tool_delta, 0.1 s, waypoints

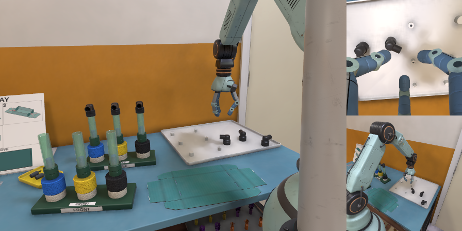R 196 242 862, -1 100 0, -96 -1 29, 44, tips 0 -30 146, 26 15 146, -26 15 146. Base. Camera 406, -1 28 96, 100 3 0

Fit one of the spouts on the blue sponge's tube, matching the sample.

R474482543501499498499t500500500i500500500m500500500 B500501500
